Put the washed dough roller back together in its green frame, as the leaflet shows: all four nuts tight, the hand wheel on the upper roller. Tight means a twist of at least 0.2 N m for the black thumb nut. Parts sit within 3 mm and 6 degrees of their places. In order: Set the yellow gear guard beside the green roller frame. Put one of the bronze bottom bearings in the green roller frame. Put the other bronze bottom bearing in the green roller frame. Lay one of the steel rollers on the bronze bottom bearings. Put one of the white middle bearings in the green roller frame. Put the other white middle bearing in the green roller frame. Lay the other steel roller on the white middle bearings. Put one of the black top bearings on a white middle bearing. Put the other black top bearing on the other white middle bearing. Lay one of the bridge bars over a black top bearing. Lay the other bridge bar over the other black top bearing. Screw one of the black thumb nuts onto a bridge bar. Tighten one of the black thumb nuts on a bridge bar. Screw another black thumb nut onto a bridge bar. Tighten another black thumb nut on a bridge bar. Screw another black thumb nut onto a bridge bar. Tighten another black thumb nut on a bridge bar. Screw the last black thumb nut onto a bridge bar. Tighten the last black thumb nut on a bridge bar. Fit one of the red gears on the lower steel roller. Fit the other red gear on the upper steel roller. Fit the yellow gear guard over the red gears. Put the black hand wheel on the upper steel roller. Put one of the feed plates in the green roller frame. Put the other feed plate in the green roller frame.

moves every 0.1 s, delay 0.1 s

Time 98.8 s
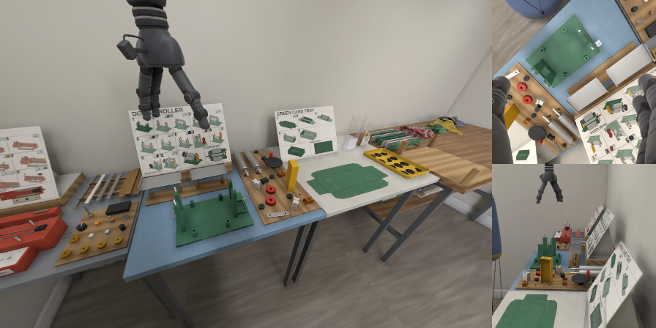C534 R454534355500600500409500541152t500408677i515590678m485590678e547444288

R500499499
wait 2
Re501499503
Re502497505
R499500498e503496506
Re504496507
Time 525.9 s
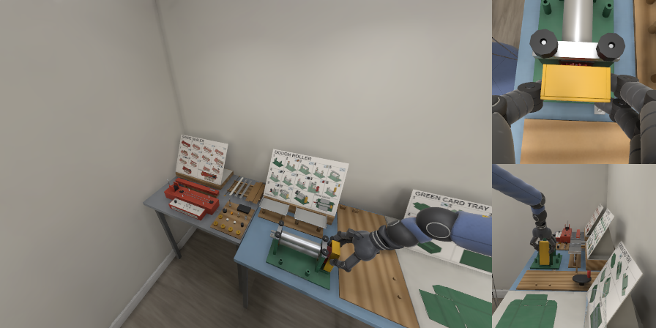C534 R593675341453586520540501592052t500463676i515537678m485538678e691556242

hold
hold
R498498500
R498499500
R498501500
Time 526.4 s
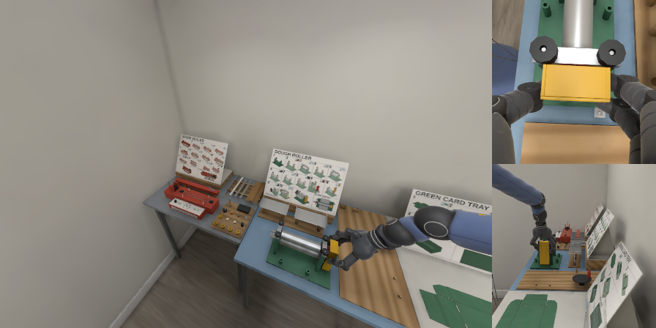C534 R592675341453586520540501592052t500463676i515537678m485538678e690554244

R498502500
R498504500
R498505500
R498504500
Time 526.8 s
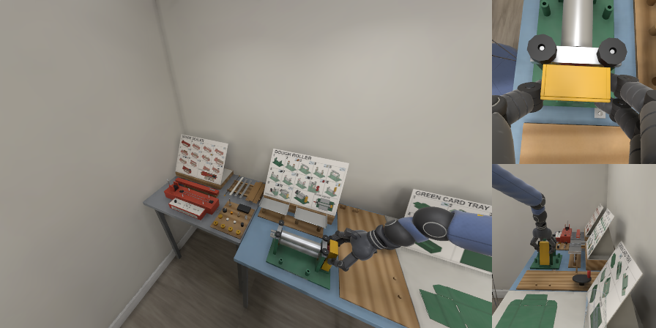C534 R592676341453586520541501591052t500463676i515537677m485537678e690555244

hold
hold
R497502500
R497501499
hold
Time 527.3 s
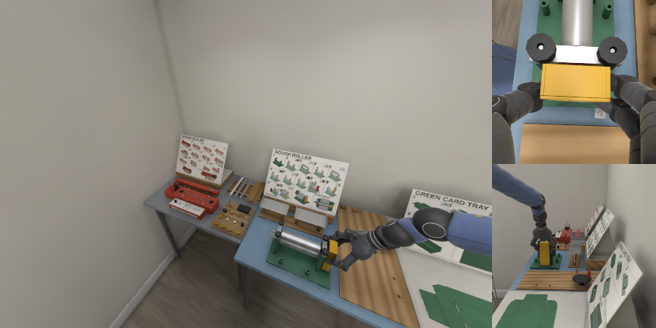C534 R592676342453586520541501591052t500463676i515537677m485537678e690555244

R497501498
R498501498
R499501498
R499501499
R500501500
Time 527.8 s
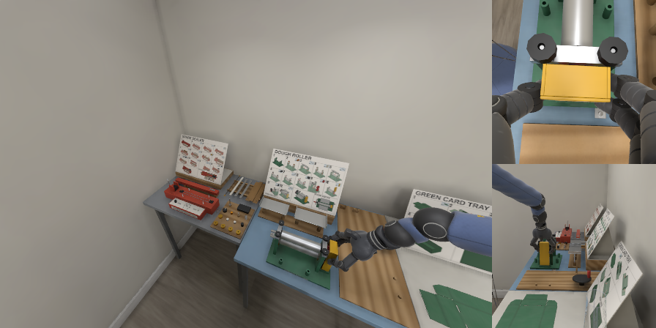C534 R592676341453586520541501591052t500463676i515537677m485538678e690555244

R499501501
R498501502
R497501501
R496501501
R496501500
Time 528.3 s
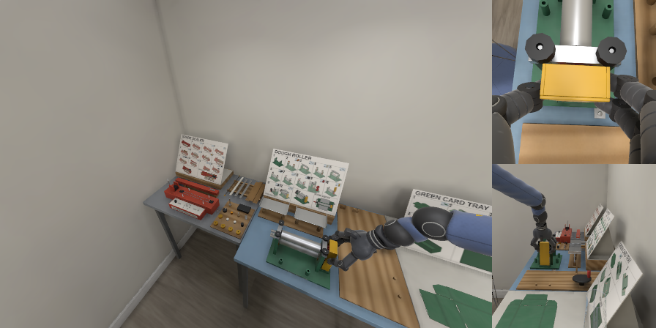C534 R592676342453586520541501591052t500463676i515537677m485537678e690556244

R496501499
R496501498
R497501497
R498501498
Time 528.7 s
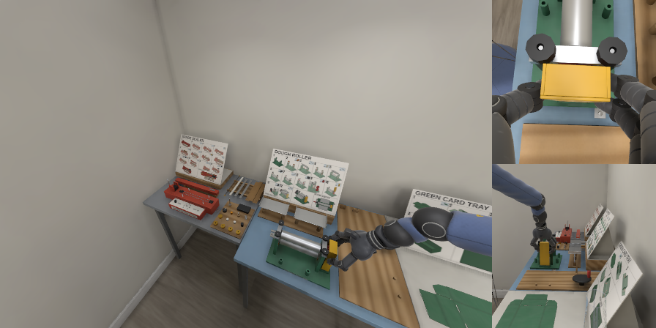C534 R592676341453586521541501591052t500463676i515537677m485538678e690556244

hold
R499501500
R498501500
R498502500
R498503500
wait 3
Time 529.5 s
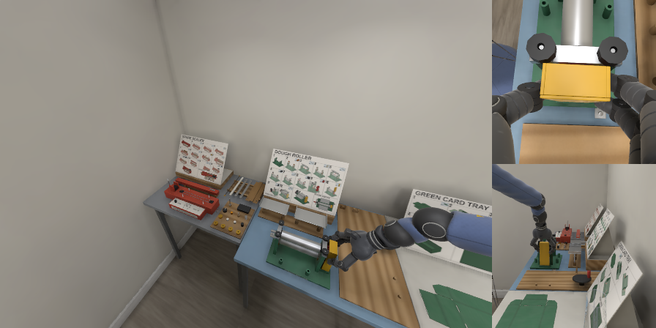C534 R592676341453586520541501591052t500463676i515537677m485537678e690556244

R498498500
R498493500
R497493500
hold
hold
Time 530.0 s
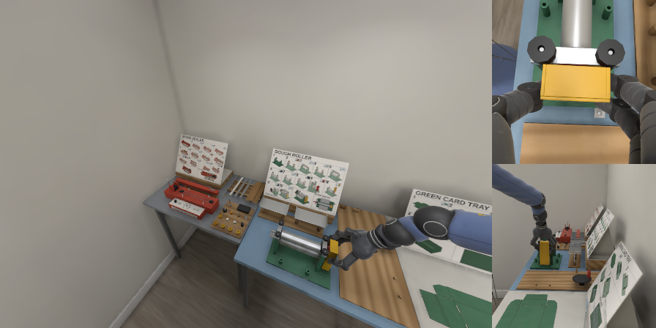C534 R592675341453586520541501591052t500463676i515537678m485537678e690555243

hold
R498497500500499499500
R498498500500499498500e499495504
R498500499500499498500
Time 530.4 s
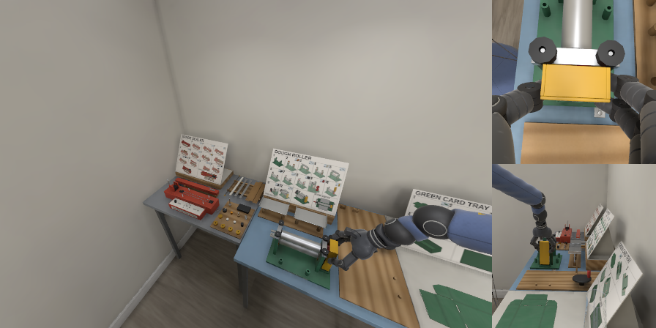C534 R592675341454586520540501591052t500463676i515537678m485537678e690555244

R498503499
R498505499
R498505500
R498503500
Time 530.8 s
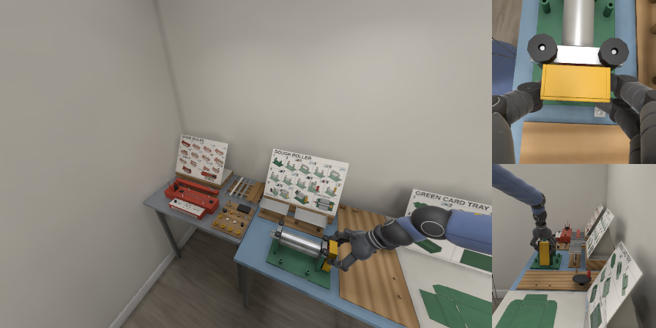C534 R592676341455587520540500592052t500463676i515537677m485537678e690554245

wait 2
R498501500
hold
R498500499
R498500498
hold
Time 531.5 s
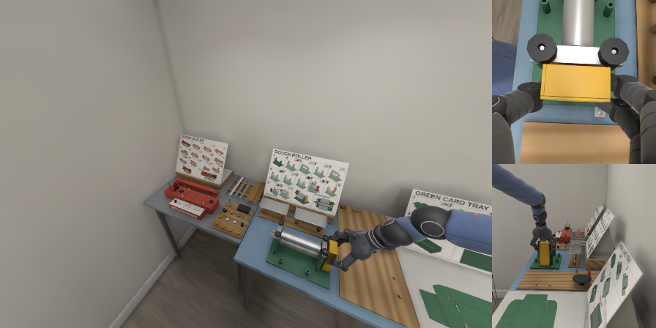C534 R592676341455587520540500592052t500463676i515537677m485538678e690555245

R500500498
R500500499
R500501501
hold
R499500502
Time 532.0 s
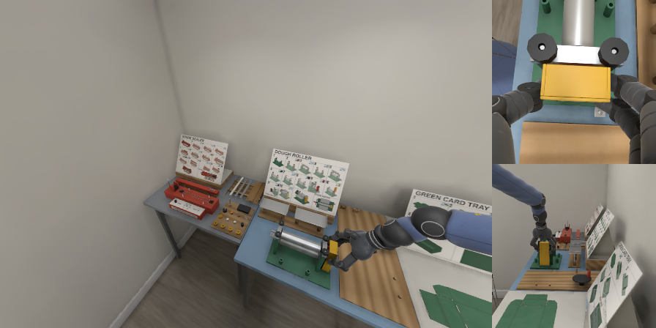C534 R592676341454587520540500592052t500463676i515537677m485537678e690555245

R498500501
R497500500
R496500499
R496500498
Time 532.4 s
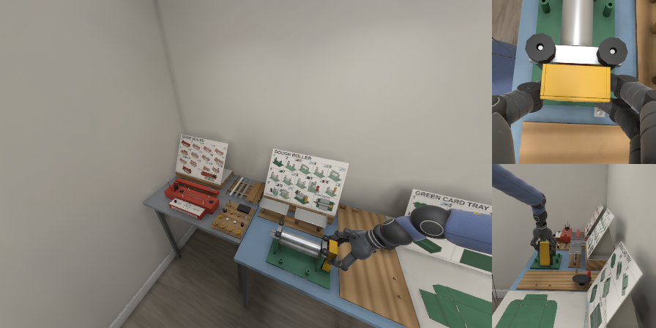C534 R592676342454587520540500592052t500463676i515537677m485537678e690555246

R497500498
R498500497
hold
R499500499
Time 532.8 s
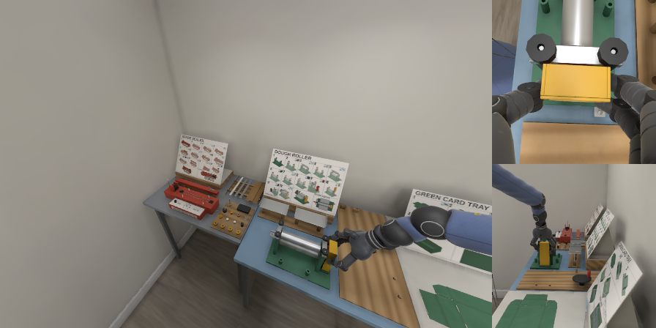C534 R592676341455587520540500591052t500463676i515537678m485538678e690555245

hold
R499501500
hold
R498502500
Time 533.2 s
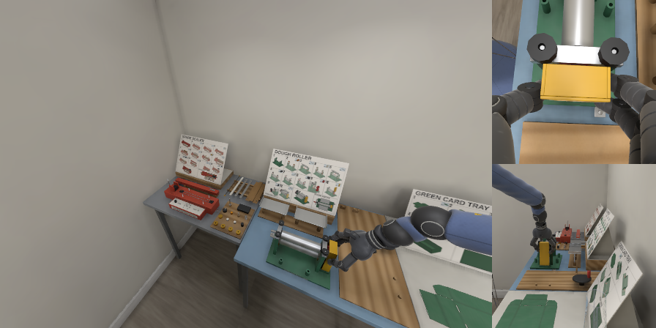C534 R592676341454587520540500592052t500463676i515537677m485537678e690555245

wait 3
R498497500
R498492500
R498492500
hold
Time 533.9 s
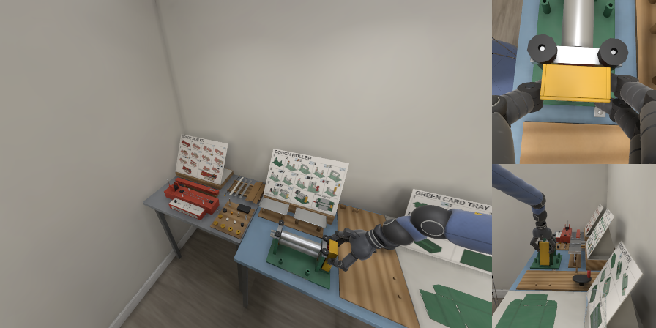C534 R592675341455587519540500592052t500463676i515537678m485537678e690555245

hold
hold
R498499500501500501500
R498500500501500502500
R498501500501499502500
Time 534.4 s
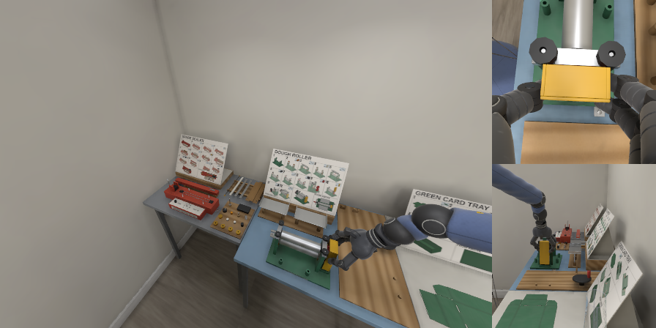C534 R592675341454586520541500591052t500463676i515537677m485537678e690555243

R498503500e500501500
R498505500
R497505500
hold
